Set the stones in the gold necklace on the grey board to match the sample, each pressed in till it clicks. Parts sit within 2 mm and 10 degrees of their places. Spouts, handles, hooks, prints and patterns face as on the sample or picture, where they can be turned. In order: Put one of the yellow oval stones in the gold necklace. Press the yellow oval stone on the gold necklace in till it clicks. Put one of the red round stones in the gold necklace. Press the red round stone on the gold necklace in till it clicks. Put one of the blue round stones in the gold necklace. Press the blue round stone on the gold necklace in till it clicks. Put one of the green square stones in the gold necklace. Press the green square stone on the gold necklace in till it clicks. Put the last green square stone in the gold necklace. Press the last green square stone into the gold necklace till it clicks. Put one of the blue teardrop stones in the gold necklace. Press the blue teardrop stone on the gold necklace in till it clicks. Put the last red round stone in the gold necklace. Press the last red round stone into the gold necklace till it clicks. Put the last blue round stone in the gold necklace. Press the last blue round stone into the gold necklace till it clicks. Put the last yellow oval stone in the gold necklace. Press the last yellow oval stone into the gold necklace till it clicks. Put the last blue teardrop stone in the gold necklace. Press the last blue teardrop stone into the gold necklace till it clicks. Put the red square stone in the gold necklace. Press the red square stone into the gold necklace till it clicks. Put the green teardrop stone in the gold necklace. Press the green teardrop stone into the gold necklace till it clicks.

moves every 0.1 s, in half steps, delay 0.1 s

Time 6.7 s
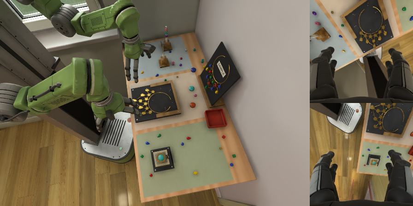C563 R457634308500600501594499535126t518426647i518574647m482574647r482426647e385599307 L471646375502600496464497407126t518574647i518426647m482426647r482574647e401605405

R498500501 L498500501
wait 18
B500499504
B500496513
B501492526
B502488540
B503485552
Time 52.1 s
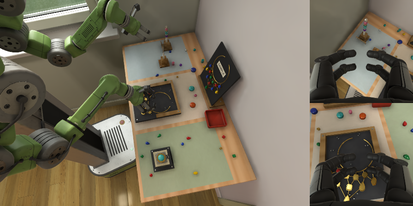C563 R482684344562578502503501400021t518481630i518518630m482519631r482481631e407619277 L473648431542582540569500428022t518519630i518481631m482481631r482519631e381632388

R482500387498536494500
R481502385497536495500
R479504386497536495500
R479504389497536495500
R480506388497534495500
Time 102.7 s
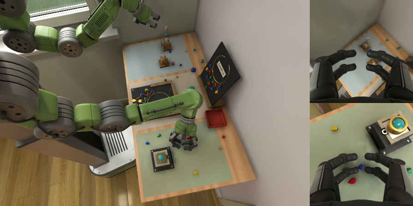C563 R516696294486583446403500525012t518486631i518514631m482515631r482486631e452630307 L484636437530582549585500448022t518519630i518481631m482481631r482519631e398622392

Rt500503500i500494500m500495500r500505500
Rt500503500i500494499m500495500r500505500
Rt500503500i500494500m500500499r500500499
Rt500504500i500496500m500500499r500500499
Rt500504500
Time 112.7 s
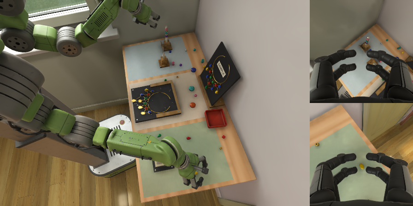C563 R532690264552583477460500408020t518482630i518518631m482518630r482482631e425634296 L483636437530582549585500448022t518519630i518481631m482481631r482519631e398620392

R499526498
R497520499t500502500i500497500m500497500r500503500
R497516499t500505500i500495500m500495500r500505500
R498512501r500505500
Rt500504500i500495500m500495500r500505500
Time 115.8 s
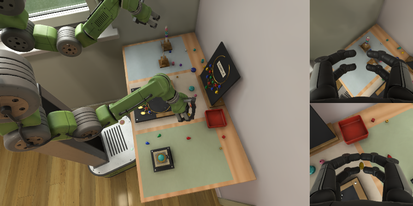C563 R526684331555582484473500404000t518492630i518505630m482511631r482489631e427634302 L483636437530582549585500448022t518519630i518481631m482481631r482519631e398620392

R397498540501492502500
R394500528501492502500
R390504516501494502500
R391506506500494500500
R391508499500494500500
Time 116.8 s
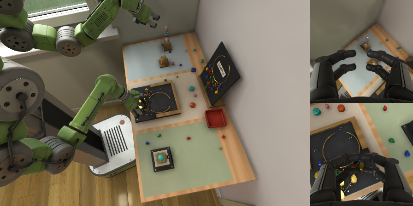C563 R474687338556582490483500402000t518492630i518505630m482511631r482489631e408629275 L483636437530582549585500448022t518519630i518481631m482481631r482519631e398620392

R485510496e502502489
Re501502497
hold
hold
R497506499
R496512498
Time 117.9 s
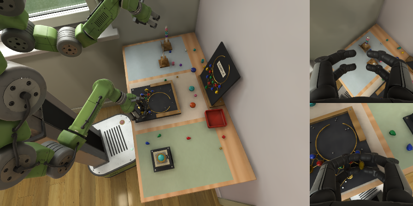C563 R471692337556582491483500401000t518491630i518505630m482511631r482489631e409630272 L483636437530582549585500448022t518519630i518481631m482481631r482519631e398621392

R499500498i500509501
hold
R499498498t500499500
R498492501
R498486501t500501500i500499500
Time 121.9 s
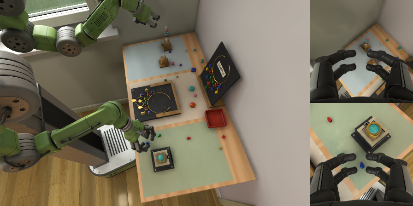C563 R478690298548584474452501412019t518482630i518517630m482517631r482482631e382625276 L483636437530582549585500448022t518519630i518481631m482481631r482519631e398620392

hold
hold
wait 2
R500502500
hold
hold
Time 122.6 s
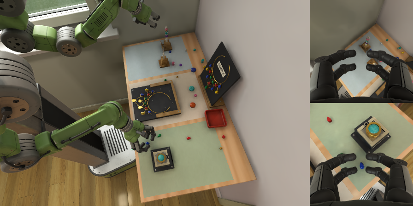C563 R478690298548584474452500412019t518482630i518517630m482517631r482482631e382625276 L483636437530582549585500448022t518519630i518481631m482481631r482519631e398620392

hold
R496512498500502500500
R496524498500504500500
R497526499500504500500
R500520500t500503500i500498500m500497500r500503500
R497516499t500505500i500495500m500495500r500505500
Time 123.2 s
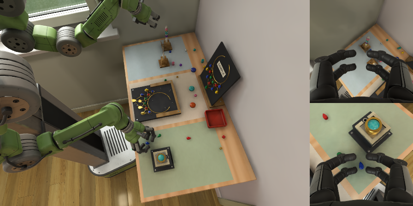C563 R478694297548584473450500413019t518482630i518517630m482517631r482482631e383626276 L483636437530582549585500448022t518519630i518481631m482481631r482519631e398620392

R498512501m500495500r500505500
Rt500504500i500495500m500495500r500505500e498526501
R500502500t500503500i500495500m500495500r500505500
Rt500503500i500495500m500495500r500505500
R499502498t500503500i500495500m500500499r500500499
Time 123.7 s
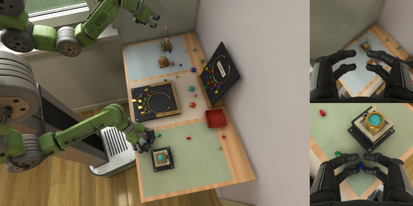C563 R478696297548584473450500413007t518488630i518511630m482512631r482488631e383628276 L483636437530582549585500448022t518519630i518481631m482481631r482519631e398620392

Rt500504500i500495500m500500499r500500499
Rt500504500i500496500
Rt500504500i500497500
Rt500499500i500499499
Rt500500499i500497498m500497499r500503499
hold
R498498501t500505496i500492495m500492496r500508496
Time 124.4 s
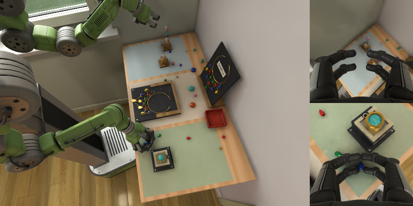C563 R478696297548584473450500413000t518492631i518506631m482512630r482487630e383628276 L483636437530582549585500448022t518519630i518481631m482481631r482519631e398620392

R497484509t500506496i500490494m500490495r500511495
R494466523500498500500t500502499i500497498m500496498r500504498e514506478 Le500498500
R488456554500494500500t500501500i500498499m500496499r500504499
R481458583500492500500
R479466601500490500500t500501499i500498499
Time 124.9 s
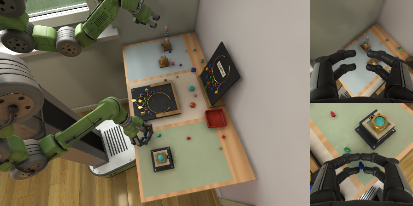C563 R476690305548584474453500412000t518492630i518505630m482512631r482488631e387628272 L483636437530582549585500448022t518519630i518481631m482481631r482519631e398620392

R477476609500488500500
R476486615501488502500t500501499
R475494613501488502500
R477502602501490502500
R479508587500490500500
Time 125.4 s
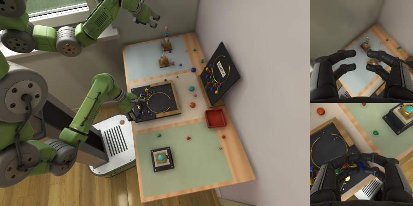C563 R470686334551584479462500408000t518492630i518505630m482512631r482488631e408633274 L484636437530582549585500448022t518519630i518481631m482481631r482519631e398620392

R486514558
R490518531501496502500
R496512512
hold
hold
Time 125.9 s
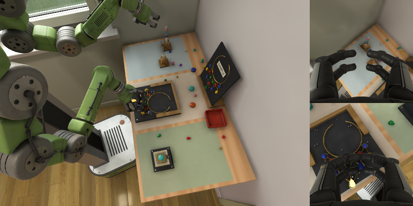C563 R468689345551584481466500406000t518492630i518505630m482512631r482488631e414636283 L483636437530582549585500448022t518519630i518481631m482481631r482519631e398620392

hold
R497500499
hold
R497502499500502500500e501488502 Le497490499
R496508498500504500500e501490502
R494514499e501498502
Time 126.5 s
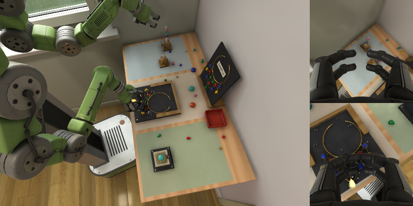C563 R467689345551584481465500406000t518492630i518505630m482512631r482488631e414635283 L483636437530582549585500448022t518519630i518481631m482481631r482519631e398620392

R496516498
R497510499t500500499i500499499m500497498r500503498
R499506498t500497500i500504500m500500499r500501499
Rt500493500i500509500m500503499r500498499
R499500498t500493501i500510501m500504500r500497500
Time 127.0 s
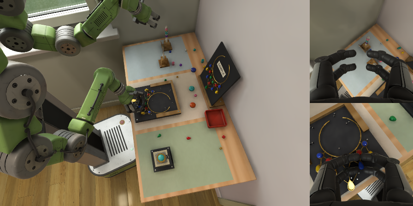C563 R467692345551584480464500407001t518490630i518507630m482512631r482488631e414635283 L483636437530582549585500448022t518519630i518481631m482481631r482519631e397619392

hold
Rt500499500
R497494499
R497488499
R500486500
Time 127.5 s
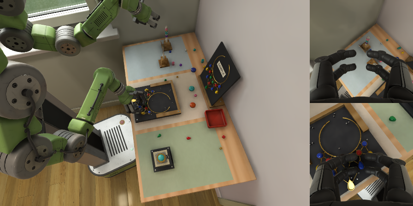C563 R467692345551584480464500407015t518485630i518515631m482515631r482485631e414635283 L483636437530582549585500448022t518519630i518481631m482481631r482519631e397619392

R500488500
R499492498
R497496499
hold
hold
hold
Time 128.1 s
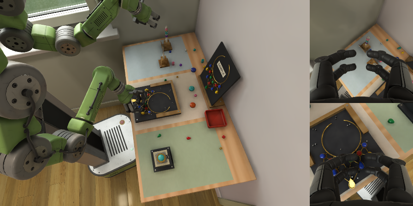C563 R467690345551584480464500407015t518485630i518515631m482515631r482485631e414634283 L483636437530582549585500448022t518519630i518481631m482481631r482519631e397619392

R509498496t500506500i500495500m500495500r500505500
R519498492
R516498494i500495500m500495500r500505500
R505500497t500503501i500495500m500495500r500505500
R499504498t500503501i500495500m500495500r500505500
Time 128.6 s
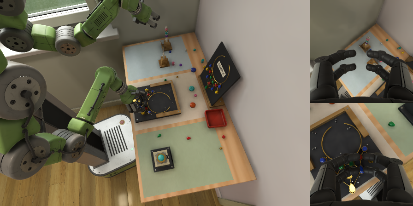C563 R470690344551584480464500407004t518491630i518511631m482511631r482490631e414635283 L483636437530582549585500448022t518519630i518481631m482481631r482519631e397619392

R497510499t500503500i500495500m500495500r500505500
R497514499t500504500i500496500m500496500r500504500
R498518497t500503497i500494496m500494497r500506497
R498524494t500505496i500492494m500492496r500508496
R497528492t500502498i500496497m500496499r500504499
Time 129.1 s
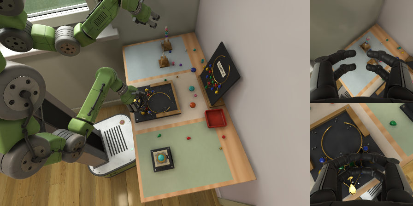C563 R470691344551584481464501407000t518494631i518506631m482506629r482494629e414635284 L483636437530582549585500448022t518519630i518481631m482481631r482519631e397619392

R496528493r500503500
R494528492t500501499m500497501r500502501
R496526491497502499500t500501499
Rm500498502r500502502
R496526493r500502502
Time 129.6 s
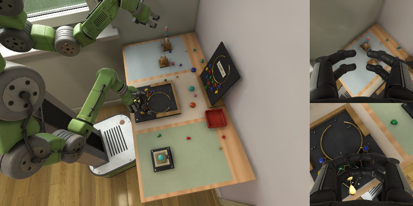C563 R470692344550584482464502407000t518493630i518506630m482506626r482494627e414635283 L483636436530582549585500448022t518519630i518481631m482481631r482519631e397619391

Ri500497498r500501502
R494522492m500498503
R496508491m500499503
R499492491t500501499i500498499r500500503
R511480488496502498500t500498500i500501500m500504503r500497503
R530474484498504497500t500492501i500508500m500509502r500491502
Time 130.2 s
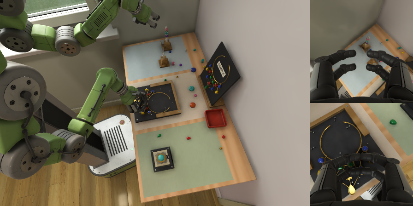C563 R470691344550585481464500407000t518493630i518506630m482506629r482493629e413635283 L483636437530582549585500448022t518519630i518481631m482481631r482519631e397619392

R555478475500510500500t500489501i500512500m500513501r500487501
R579482466500514500500t500491500
R593486462500518500500m500506500r500494500
R597490459501518502500m500502500r500499500
R601494456501518502500
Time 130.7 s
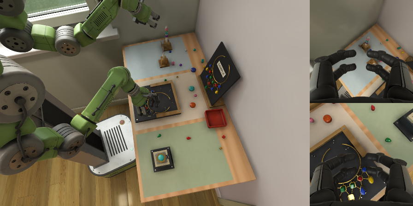C563 R486686337547585476455500411019t518482631i518517630m482519630r482481631e413635289 L483636437530582549585500448022t518519630i518481631m482481631r482519631e397619392

R601496456500520500500m500499500
R601496456500520500500t500501500
R601496456502520499500
R601496456503520501500m500499500r500501500
R600498459501518502500
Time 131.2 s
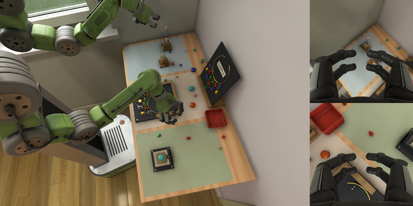C563 R513685325541586469440500420020t518482631i518518630m482519630r482481631e424636301 L483636437530582549585500448022t518519630i518481631m482481631r482519631e397619391

R602500458501518502500
R602500458503520501500
R602500458502520499500
R600502459502518499500
R599504458503518501500
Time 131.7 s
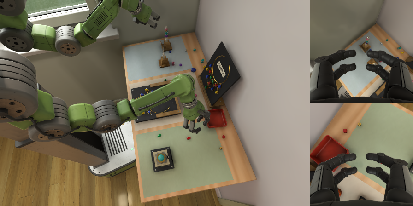C563 R540686314533587464426499432020t518482630i518518630m482518630r482482630e447632308 L483636437530582549585500448022t518519630i518481631m482481631r482519631e397619391

R597506459503518501500
R588508465502516499500
R573510473502512499500
R550512481502508499500
R528510488
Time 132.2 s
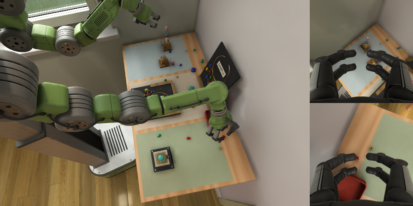C563 R564689304526588460417499444020t518482630i518518630m482518630r482482630e473620311 L484636437530582549585500448022t518519630i518481631m482481631r482519631e397619391

R509506496
hold
hold
hold
hold
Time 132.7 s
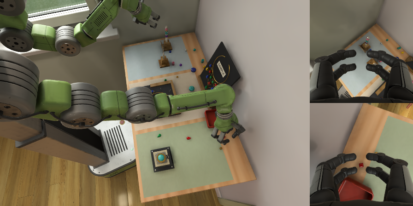C563 R568690302525588461416500445020t518482630i518518630m482518630r482482630e478617311 L483636437530582549585500448022t518519630i518481631m482481631r482519631e397619391

hold
R498510501500502500500
R498522501
R496526501
R497520499t500502500i500497500m500498500r500503500
R497514499t500504500i500495500m500495500r500505500
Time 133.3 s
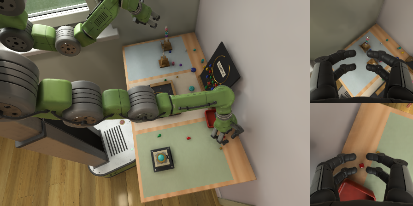C563 R568694302525588460416500446020t518482630i518518630m482518630r482482630e480616311 L483636437530582549585500448022t518519630i518481631m482481631r482519631e397619391

R497508499t500504500r500505500
R496506501t500504500i500495500m500495500r500505500
Rt500503500i500495500m500495500r500505500
Rt500503500i500495500m500495500r500505500
Rt500503500i500495500m500500501r500500501
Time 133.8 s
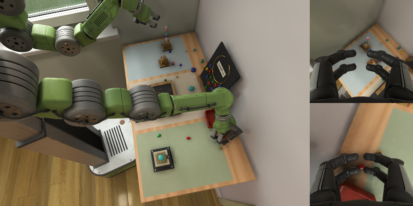C563 R568697303525588460416500446008t518488631i518512630m482512630r482488630e481615311 L483636437530582549585500448022t518519630i518481631m482481631r482519631e397619391

Rt500504500i500495500m500501500r500500499
Rt500504500i500495500r500500499
Rt500504500
Rt500504500
Rt500501499i500497498m500497499r500503499
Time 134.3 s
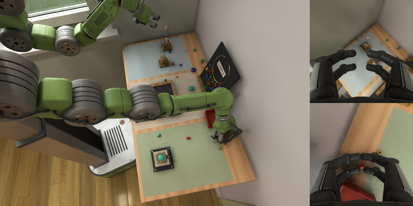C563 R568697303525588460416500446000t518493631i518506631m482512630r482488630e481615311 L484636437530582549585500448022t518519630i518481631m482481631r482519631e397619391

Rt500500498
R497496499t500501498i500495498m500495499r500504499
R494480502500498500500i500496498
R487464506500494500500
R463456517499486498500m500496498
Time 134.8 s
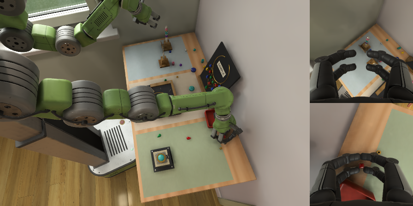C563 R567695303525588461416500445000t518492630i518505631m482511631r482488631e480616311 L484636437530582549585500448022t518519630i518481631m482481631r482519631e397619391

R435460532499480498500
R410468541500476500500
R403476549500476500500
R399484551500478500500
R399490551498478501500
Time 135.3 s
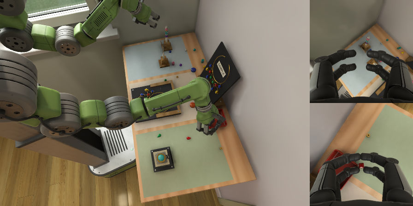C563 R548686313533588467428501430000t518492631i518505631m482511631r482488631e457629309 L483636437530582549585500448022t518519630i518481631m482481631r482519631e397619391

R399492551498478501500
R399494551498480501500
R399494551501480502500
R398494549501480502500
R396496550500480500500i500498498
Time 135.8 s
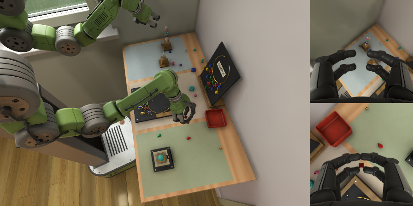C563 R522684327539588474443501418000t518492631i518505631m482511631r482488631e433634305 L483636437530582549585500448022t518519630i518481631m482481631r482519631e397619391

R398498552500480500500t500501499
R399498551498478501500
R399498551499478503500
R399500551501478502500
R398502552501478502500
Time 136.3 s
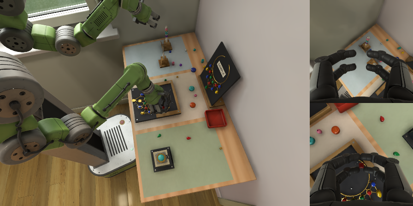C563 R495684340543588481460500408000t518492630i518505630m482511631r482488631e418635296 L483636437530582549585500448022t518519630i518481631m482481631r482519631e397619391

R398502552501478502500
R402506551501476502500
R415512545500476500500
R430518535500478500500
R455524523501484502500
